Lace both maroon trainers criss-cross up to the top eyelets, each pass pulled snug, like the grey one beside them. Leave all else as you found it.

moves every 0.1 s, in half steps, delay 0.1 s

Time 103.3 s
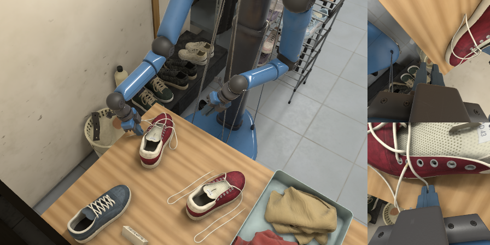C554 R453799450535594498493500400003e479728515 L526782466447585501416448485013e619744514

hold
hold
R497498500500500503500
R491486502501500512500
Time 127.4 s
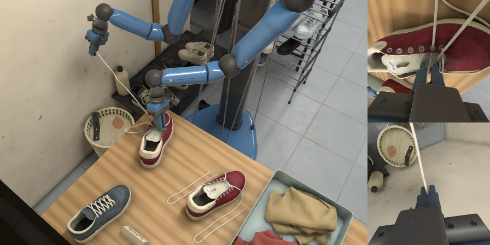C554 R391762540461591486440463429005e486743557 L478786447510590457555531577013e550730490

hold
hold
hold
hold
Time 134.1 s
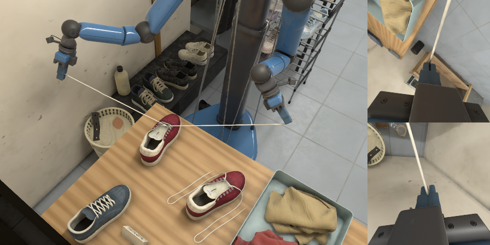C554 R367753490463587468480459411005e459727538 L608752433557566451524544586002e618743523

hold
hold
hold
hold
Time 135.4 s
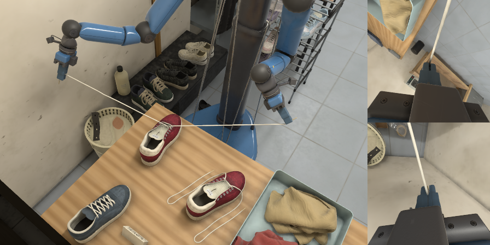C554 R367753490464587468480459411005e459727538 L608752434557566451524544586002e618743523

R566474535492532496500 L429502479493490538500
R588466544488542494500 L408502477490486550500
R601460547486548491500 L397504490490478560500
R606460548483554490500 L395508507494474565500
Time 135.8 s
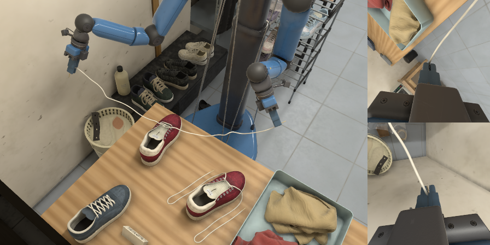C554 R381747497459587471460454421005e470735542 L593752429542576450504553585002e612745514

R613466540478558487500 L397508523495468564500
R618474527472560483500 L400510533500462563500
R619488505467562480500 L404512539507460562500
R620500483464562475500 L410514543515460559500
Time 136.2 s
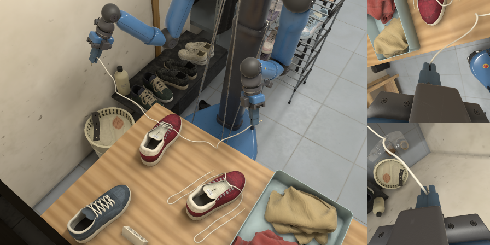C554 R405740505455586475428449454005e486742547 L571754433514587454459548578002e609746508

R617512462463560470500 L415518544523462558500
R611524449464558465500 L419522546531462557500
R604534439470552463500 L423530551535460554500
R598544434477548462500 L425542559542456549500
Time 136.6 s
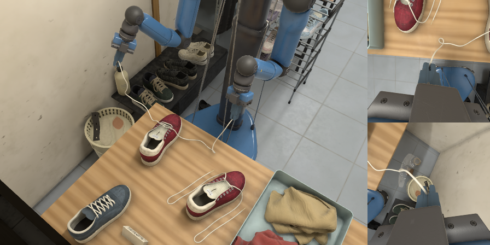C554 R434743497462588470407464511005e502746552 L550759444483594471421505562002e609746508

R588558431488540461500 L434558565549452545500
R577572429500532463500 L444568565553452540500
R561584429510522467500 L454570562552454536500
R550592430517514470500 L464568555549456528500
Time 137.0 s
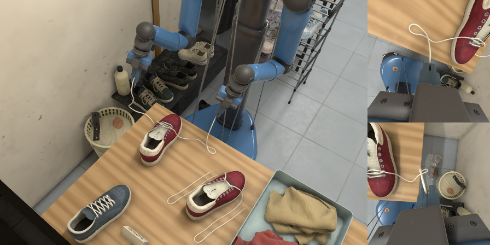C554 R452757482478594474408490539005e504746549 L536772458459591494411462524002e615745513

R540594440519510476500 L477552540537464520500
R532592453520506480500 L486532525524476512500
R523590470519502486500 L494514515512488506500
R516588485514502489500 L499504506
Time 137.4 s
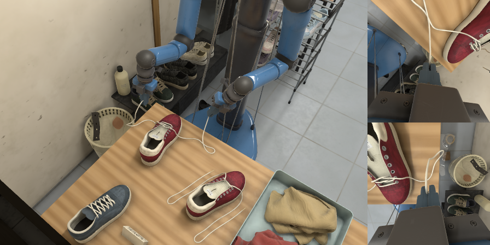C554 R459775471493599488410499544005e502745543 L531781465448586505414449494002e618744516

R512586493511500492500 L501500502501500502500
R510580497511500494500
R505564496508500497500
R500548493
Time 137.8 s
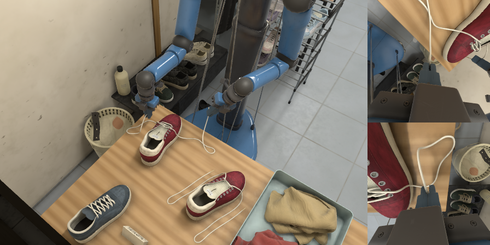C554 R462794469499600499410500545005e501744540 L531782466447585506415448492002e619744517

R495538486
R491530482 L500500500
R490522480
R491518482500500500519
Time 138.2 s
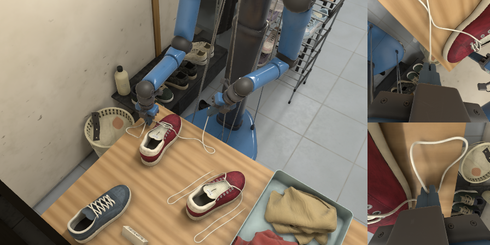C554 R461803466500600500410500545005e499743537 L531782466447585506415448492002e619744517

R495510486
hold
hold
hold
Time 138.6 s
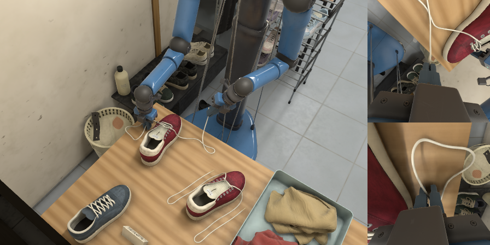C554 R460805463500600500410500545017e498742534 L531782465447585506415448492002e619744517

hold
R501498502
R500486503
R500472503
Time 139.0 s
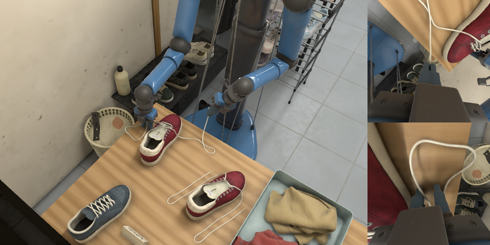C554 R460805464500600500410500545024e498742534 L531782466447585506415448492002e619744517

R502460503
R502458503
R502464503
R501474502
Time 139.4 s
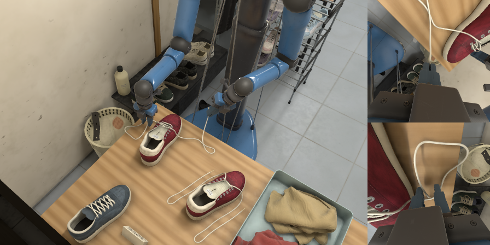C554 R460796464500600500410500545024e498742535 L531782466447585506415448492002e619744517

R501486502
hold
hold
hold
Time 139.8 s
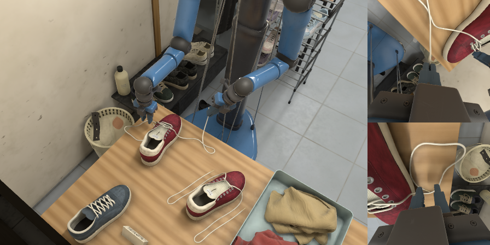C554 R461794465500600500410500545024e498742535 L531782465447585506415448492002e619744517

hold
hold
hold
hold
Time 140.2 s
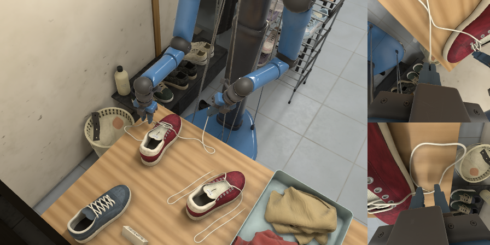C554 R461794465500600500410500545024e498742535 L531782465447585506415448492002e619744517

R502504499499484498486
R506508498497466500500
R510512497496452501500
R513514498494442499500
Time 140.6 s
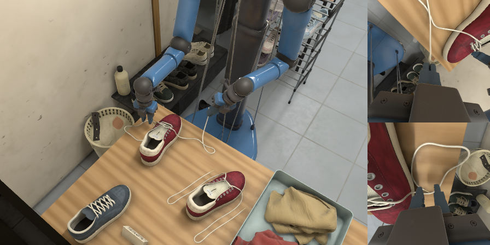C554 R461795464500600499404501529010e499743536 L531782465447585506415448492002e619744517

R513516498494436499500
R512516499494438499500
R511514502496444501500
R508514501494452502500
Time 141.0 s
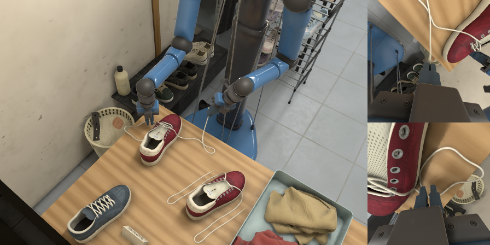C554 R464798464502600495401502487009e500743537 L531782465447585506415448492002e619744517

R506520501496472501500
R503526500
R503522500
R503514500
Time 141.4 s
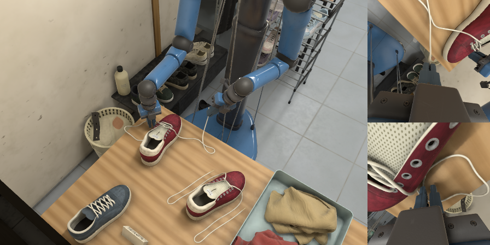C554 R465803464503600493406500465009e501744539 L531782466447585506415448492002e619744517

R504508502
R508502504
R512500506
R511500504
